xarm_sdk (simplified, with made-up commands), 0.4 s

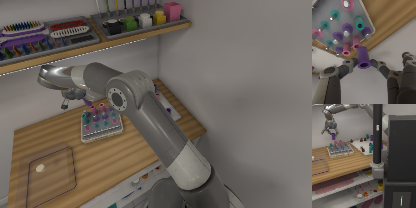R 579 584 177, 44 3 -90, 25 95 16, 34, tips 0 -30 176, 30 111 168, 0 27 178, -30 111 168. Base. Camera 18 159 778, 66 2 -75, 3 -100 0
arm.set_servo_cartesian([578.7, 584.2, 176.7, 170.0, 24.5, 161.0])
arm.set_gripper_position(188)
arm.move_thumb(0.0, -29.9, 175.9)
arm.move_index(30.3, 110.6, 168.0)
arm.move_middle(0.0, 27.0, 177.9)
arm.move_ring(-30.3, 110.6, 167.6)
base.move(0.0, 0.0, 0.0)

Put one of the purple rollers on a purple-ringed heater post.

arm.set_servo_cartesian([555.5, 616.7, 159.7, 170.1, 24.9, 160.6])
arm.set_gripper_position(103)
arm.move_thumb(0.0, -27.8, 175.6)
arm.move_index(30.3, 110.5, 168.1)
arm.move_middle(0.0, 23.2, 177.1)
arm.move_ring(-30.3, 110.9, 167.6)
